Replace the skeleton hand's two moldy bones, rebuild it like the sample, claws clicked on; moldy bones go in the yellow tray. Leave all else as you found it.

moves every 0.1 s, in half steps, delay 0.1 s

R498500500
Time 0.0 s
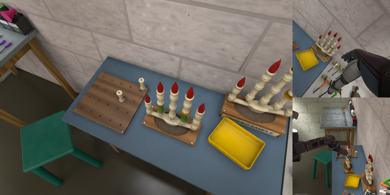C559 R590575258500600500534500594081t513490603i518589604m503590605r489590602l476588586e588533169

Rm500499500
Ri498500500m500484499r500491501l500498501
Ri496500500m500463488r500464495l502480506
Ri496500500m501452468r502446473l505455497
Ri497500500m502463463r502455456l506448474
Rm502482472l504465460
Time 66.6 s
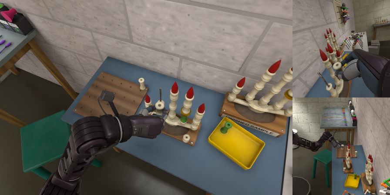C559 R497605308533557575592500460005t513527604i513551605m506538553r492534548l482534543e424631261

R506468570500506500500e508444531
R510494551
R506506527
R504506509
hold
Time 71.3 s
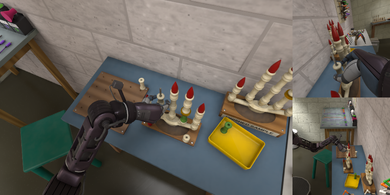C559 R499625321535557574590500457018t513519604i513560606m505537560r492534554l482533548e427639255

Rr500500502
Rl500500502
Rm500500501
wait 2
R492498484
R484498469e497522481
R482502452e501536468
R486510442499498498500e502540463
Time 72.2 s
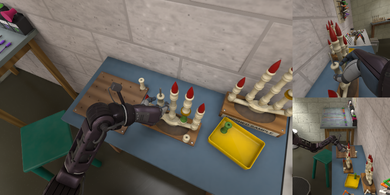C559 R497625318535557574590500457018t513519604i513561606m505537562r492533555l482533550e426643252

R508530440497496499500e507544457
R532552443496494501500e520544451
R551566447497494502500
R558570450497494502500
R557568452497494502500
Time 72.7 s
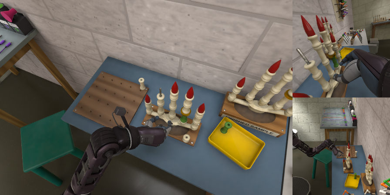C559 R502635305532559574592500460018t513519604i513561606m505537562r492533555l482533550e429652242

R557568452496494501500
R552564456496494501500
R547558459496494501500
R533542471497496502500
R521524481498498501500
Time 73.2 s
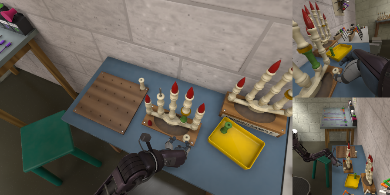C559 R517653293527562573594499466018t513519604i513561606m505537562r492533555l482533550e439660228

R509510492
R502504496
hold
hold
hold
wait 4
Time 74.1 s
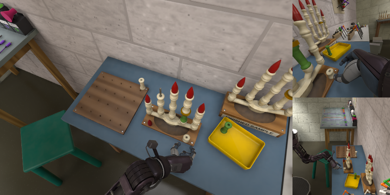C559 R519655291527563573594500466018t513519604i513561606m505537562r492533555l482533550e439660227

R498498501
hold
R498500501
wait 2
R497498499
R499504506
R502516513e513502494
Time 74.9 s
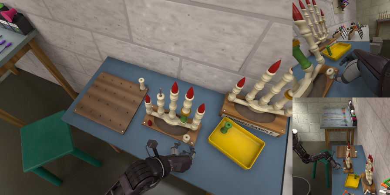C559 R519656292527563573594500466018t513519604i513561606m505537562r492533555l482533550e439660227

R506524523e526502488
R510528529e534498489
R509524532e531494496
R507518529e527492501
R505508518e518494502
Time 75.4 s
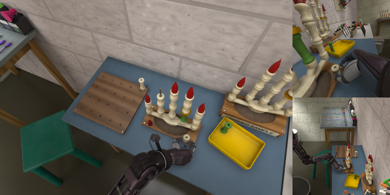C559 R521662299527563573594500466018t513519604i513561606m505537562r492533555l482533550e446659226

hold
hold
hold
Rt500505500i500495500
R498500501
Rt500505500i500494500
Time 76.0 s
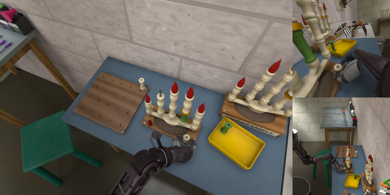C559 R522662300527563573594500466015t513520605i513559606m505537562r492533555l482533550e447659226

Rt500504500i500494500
R499498498t500504500i500494500
Rt499504500i500494500
Rt499504500i500495500
Rt500504499i500495498
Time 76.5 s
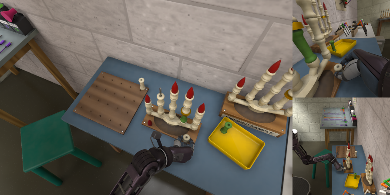C559 R522663300527563573594500466007t513525605i513552606m505537562r492533555l482533550e447659226

Rt501508497i501491496m500500498r500501498l500500498
Rt502511496i502489495m500500497r500500497l501500498
R497492499
R497480499t501512497i502490497m500500497r500500498l501501498
R494456499t500508498i501493498m500500497r500500498
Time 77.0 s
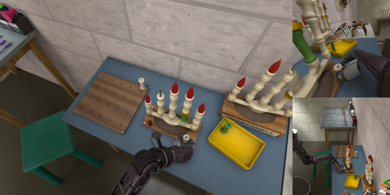C559 R522662300527563573594500466005t513526604i513550605m505537560r492534553l482533548e447659227

R489432495t500506499i501495499r500500498l500500498
R479412490500502500500m500500497r500500498l500500498
R469400487500504500500r500501498
R464396486500504500500i501493498l500501499e478476553
R461394488500504500500t501508498i501492498e456462575
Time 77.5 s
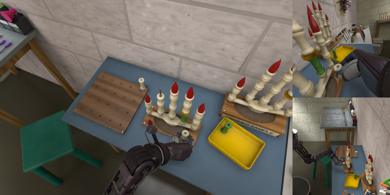C559 R517643298528563573593500465006t513526605i514551606m505537556r492534550l482533545e445655234

R457394497500506500500t501509497i501491497m500500499r500501499l500501499e437444593
R455398508500506500500t501510497i501490497m500500498r500501498e426426598
R453404524500506500500t501511496i501489496l500501498e423414594
R450410540500506500500t501510497i501490497m500501498e432412579
R449416553500506500500t501509498i501491498e454422557
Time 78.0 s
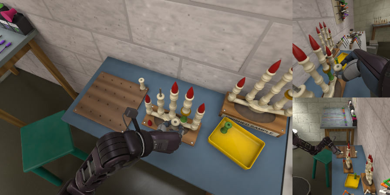C559 R507617300531563572592500460005t513526604i513550605m505537554r492535548l482535544e428637257

R448422563t501505499i501494499m500500501e469430544
R458438571500504500500r500500501l500499501e486440533
R478458575t501506499i501493498m500499502
R496478563t501507498
R504498543t501509498i501492497e505478511
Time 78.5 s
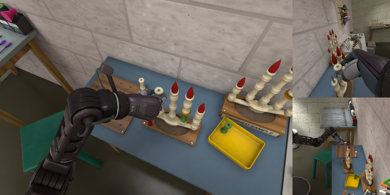C559 R498602317533563570590500457006t513526605i513551606m505537555r492535549l482534544e425622265

R504508521502500499500t501510497i502491497m500501499r500500499e499492506
Rl501501499
Rr500501499
Rt500506498i500494498
Rm500499501r500500501l500500501
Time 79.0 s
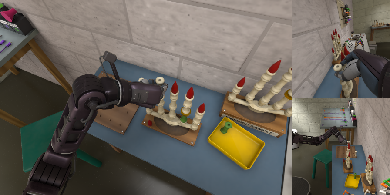C559 R499603322533563570590500457005t513526604i514551606m505538554r492536548l482535543e425621266

Rl500499502
Rm500499502
hold
R499498496
hold
hold
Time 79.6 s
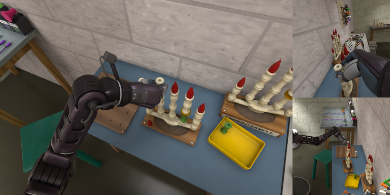C559 R499603322533563570590500457005t513526604i513551606m505537556r492536549l482534545e425621266

hold
R498500497
R498502497503502498500
R499504498505502497500
R499506498505500497500e506518491
R499512498e508520490
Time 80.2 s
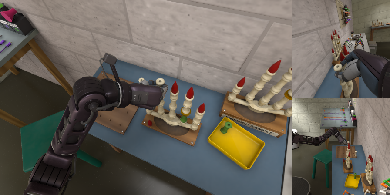C559 R499604321535561571590500456005t513526604i513551606m505537556r492536549l482534545e425624265

R498516497
R498512497
hold
hold
hold
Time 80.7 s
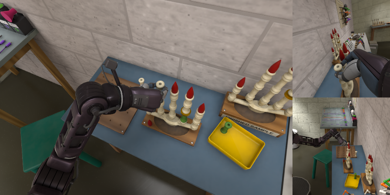C559 R499607321535560572590500457005t513526604i513551606m505537556r492536549l482534545e426626264

R497508499
R497520499
R499534498
R498540497e507532481
R498534497e508528483
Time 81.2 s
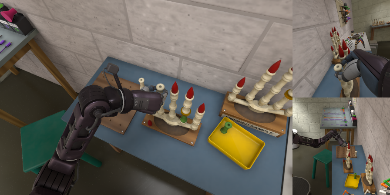C559 R499613321535560572590500457005t513526604i513551606m505537556r492536549l482534545e426630261

R499522498e505518489
hold
hold
R498498497
hold
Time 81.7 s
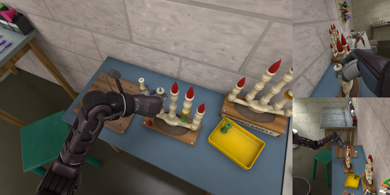C559 R499616321535560572590500457005t513526604i513551606m505537556r492536549l482534545e426632260

hold
Rt500503499i500497499
Rt499500500i500499500
Rt500498500i500502500
Rt500496500i500504500
Rt500492500i499509500m500500502r500500501l500500501
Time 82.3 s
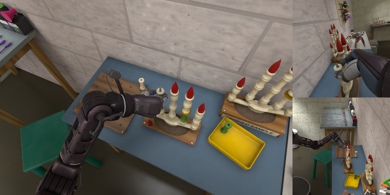C559 R499616321535560572590500457008t513524604i513553606m505537556r492536549l482534545e426632260

Rt500494500m500500504r500500503
Rt500497500i500505500m500500504r500498505
Rm500500504l500500501
Rm500500502l500500501
Rm500500502r500500502l500500501
Rl500500501
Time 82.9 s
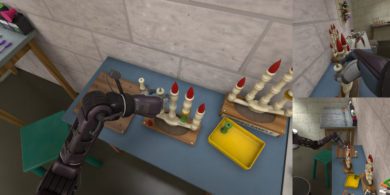C559 R499616321535560572590500457017t513519604i513560606m505536562r492534555l482534547e426632260

Rl500500501
Rm500500501l501499503
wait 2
R493498486
R484500469e499522484
R475508452e499542469
R468524442500498500500e498556458
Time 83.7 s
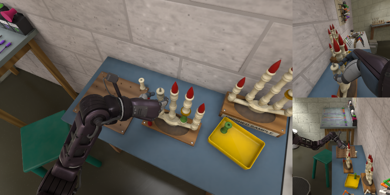C559 R497617316535560572590499457017t513519604i513560606m505536562r492534555l482533550e426636257

R468558452500492500500e502572438
R471590471498486501500e511578423
R474610483498484501500e511576416
R474616486498484501500e509568412
R473608489498484501500e507556416
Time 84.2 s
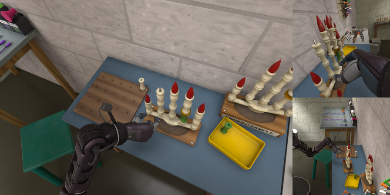C559 R490636309528561574594500465017t513519604i513560606m505536562r492534555l482533550e427651243

R476598489498486501500e511544423
R483576492498488501500e518532437
R489548495e515520461
R495522496500496500500
hold
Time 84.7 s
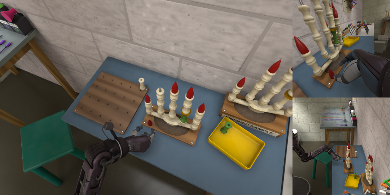C559 R486656307520562576597500474017t513519604i513560606m505536562r492534555l482533550e430662225

hold
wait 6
R498500501
hold
hold
hold
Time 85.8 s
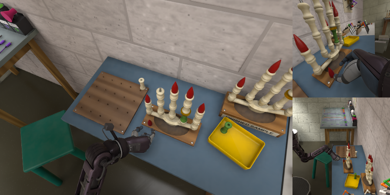C559 R486656308520562576597500475017t513519604i513560606m505536562r492534555l482533550e430662225

R500512507
R502526518
R506536527
R508534533
R507524532e516492516
R505514526e521492513
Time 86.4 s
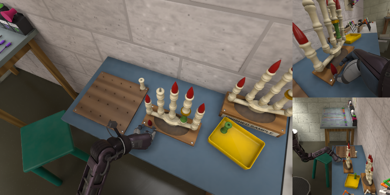C559 R487662313520562576597500475017t513519604i513560606m505536562r492534555l482533550e430661227

R502506513e516496506
R501500504
hold
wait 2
Rt500505500i500494500
hold
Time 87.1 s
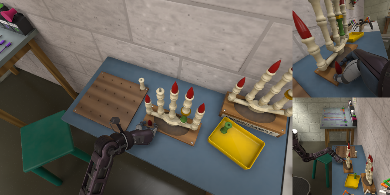C559 R488664316520562576597500475017t513519604i513560606m505536562r492534555l482533550e433660229

Ri500494499
Rt500504500i500493499
Rt500503500i500494500
Rt500504500i500496500
Rt500503499i500498499
